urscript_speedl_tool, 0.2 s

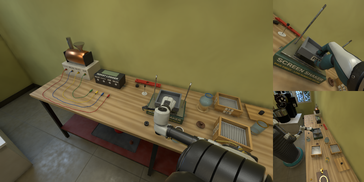R 200 603 552, 27 87 42, 33 -49 80, 9, tips 16 34 124, 24 57 126, 6 58 125, -10 43 56, -22 41 51. Base. Head -42 40. Camera 730, 0 65 76, 100 0 0

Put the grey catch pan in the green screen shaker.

speedl(in_tool([-0.001, -0.006, 0.014, -0.01, -0.01, 0.00]), a=5)
rq_move(255)
set_thumb([0.000, 0.000, 0.000])
set_index([0.000, 0.000, 0.000])
set_middle([0.000, 0.000, 0.000])
set_ring([0.000, 0.000, 0.000])
set_little([0.000, 0.000, 0.000])
set_base([0.000, 0.000, 0.00])
set_head([0.00, 0.00])
